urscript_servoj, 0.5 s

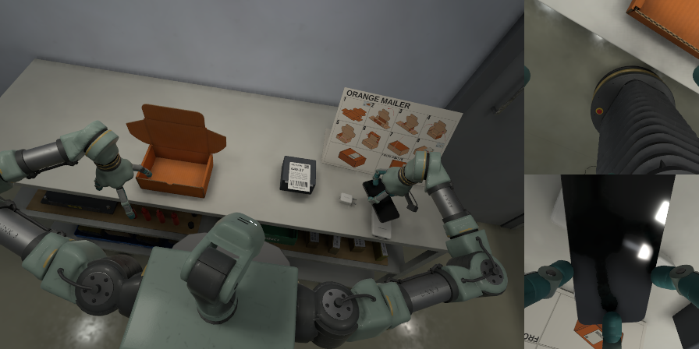R joints 77 73 -71 98 -124 101 86, 493 -453 913, 23 9 -97, 4 99 11, 62, tips 0 -45 146, 35 27 146, -24 14 144. L joints 114 75 -104 133 -116 112 -10, 331 342 949, 0 0 -100, 86 -52 0, 142, tips 0 83 146, 71 -41 146, -70 -40 146. Torso joints 302. Base. Camera -67 -37 1754, 55 -1 -84, 12 -99 9
servoj([1.3512, 1.2776, -1.2306, 1.7067, -2.1647, 1.7544, 1.4952]) # right
rq_move(144) # right
set_thumb([0.000, -0.045, 0.146]) # right
set_index([0.035, 0.027, 0.146]) # right
set_middle([-0.024, 0.014, 0.144]) # right
servoj([1.9895, 1.3145, -1.8190, 2.3288, -2.0307, 1.9618, -0.1802]) # left
rq_move(0) # left
set_thumb([0.000, 0.083, 0.146]) # left
set_index([0.071, -0.041, 0.146]) # left
set_middle([-0.070, -0.040, 0.146]) # left
set_torso([0.302])
set_base([0.000, 0.000, 0.0000])

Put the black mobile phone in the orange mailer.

servoj([1.4570, 1.0325, -1.2706, 1.9326, -2.1892, 1.8849, 1.5988]) # right
rq_move(171) # right
set_thumb([0.000, -0.035, 0.145]) # right
set_index([0.026, 0.015, 0.143]) # right
servoj([1.9920, 1.3152, -1.8186, 2.3292, -2.0298, 1.9638, -0.1833]) # left
set_thumb([0.000, 0.082, 0.146]) # left
set_middle([-0.071, -0.041, 0.146]) # left
set_base([0.000, 0.000, -0.0002])
